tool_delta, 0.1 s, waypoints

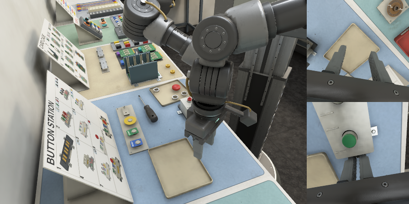R 147 578 551, 0 100 0, 95 0 31, 8. L 95 445 363, 0 100 0, -65 0 -76, 46. Base. Camera 617, -5 62 78, 100 8 0

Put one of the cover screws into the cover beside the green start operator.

R500500502500501500492 L501499500500500500500 B500500500
